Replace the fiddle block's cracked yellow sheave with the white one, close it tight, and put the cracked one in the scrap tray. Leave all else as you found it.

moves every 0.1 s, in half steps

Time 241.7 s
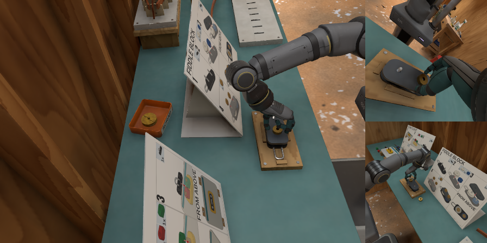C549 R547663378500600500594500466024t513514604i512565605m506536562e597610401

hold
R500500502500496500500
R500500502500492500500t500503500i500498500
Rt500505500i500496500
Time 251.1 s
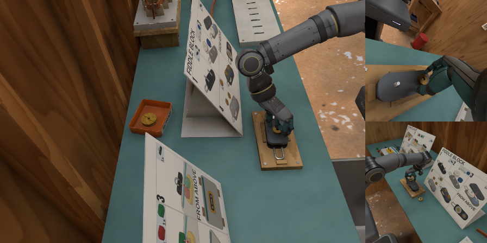C549 R547664378500600500565500424024t513514605i513564605m506537562e603600408

Rt500505500
Rt500505500i500496500
Rt500505500i500496500
Rt500504500i500496500
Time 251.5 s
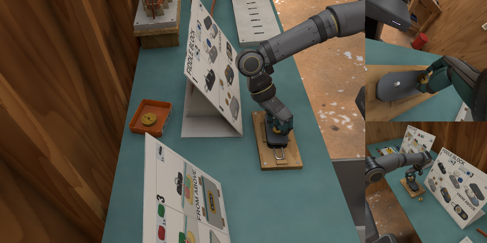C549 R547664378500600500564500424015t513520605i513559605m506537562e603600408

Rt500505500i500496500
Rt500505500i500496500
Rt500502500i500499500
Rt500506498i500494499m500500499
Rt500510496i501490497m500500497
Rt501512496i502488496
R500500500500502500500t501513497i502487497m500500497
R498498500500538500500m500500497
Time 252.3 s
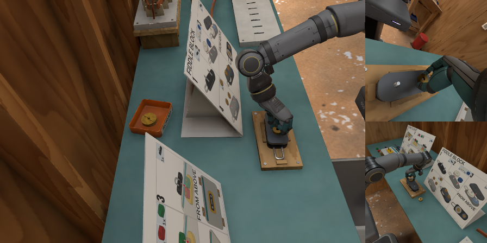C549 R547664378500600500564500423011t513523604i513557605m506537559e603600408

R498498500500584502500i501488497
R498498500500626502500m500500497
R498500500500648500500
R499500502498658500500
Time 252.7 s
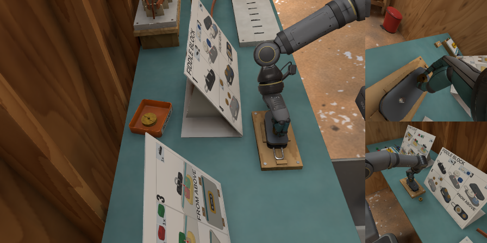C549 R547664377500600501517501401012t513523605i513556605m506537556e613590411

R499500502498660500500i501489497m500500498
R499500504500660500500
R499500504500658500500
R497500505500640500500m500501498
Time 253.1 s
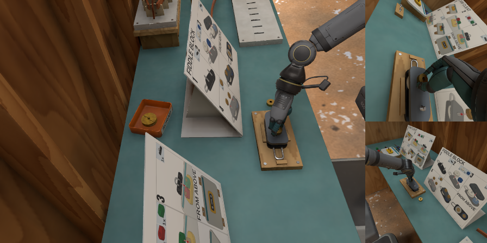C549 R547664377501600500436501423012t513523605i513556605m506537554e629579406

R497500505500616502500
R497500505500596502500
R497500503500584502500
R499500502499580502500
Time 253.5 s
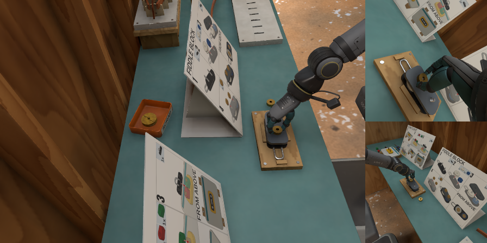C549 R547664378501600500404502471012t514523605i513557605m506538552e637576399

R497500503499580502500
R497500503500582502500
R497500503502584501500
R497498505502604501500
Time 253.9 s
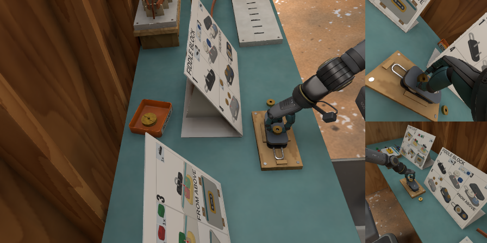C549 R547664377501600499402501519012t513523605i513557605m506538552e639576392

R495498505502626501500
R495498505502648501500e463548396
R497498505504658501500
R499500504504660499500
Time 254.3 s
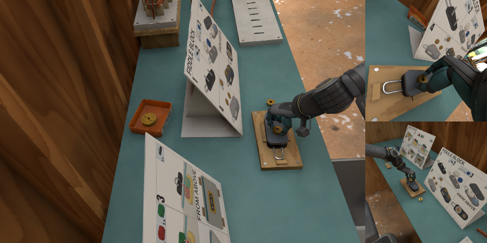C549 R547664378500600499442501582013t513521605i513555605m506538552e634582378

R501500504504660499500
R501502504501660498500
R502502501501660498500
R502502501500660498500
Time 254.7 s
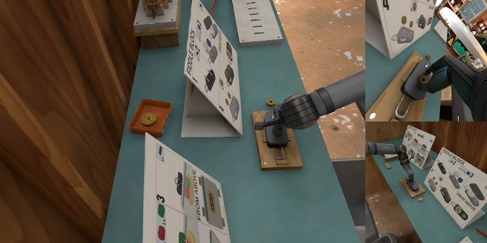C549 R547663378498600500524501597013t511521605i513555605m506538552e621596368

R502502501499654496500
R502502501499616496500
hold
hold
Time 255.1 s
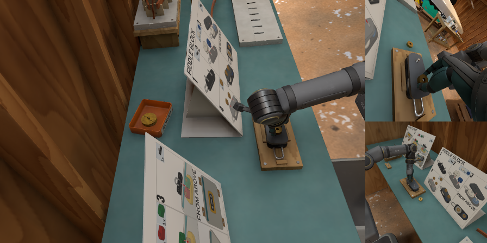C549 R547664378499600501575500567012t511522605i513556605m506538552e607609371

R502502501497510497500
Rt504514496
hold
hold
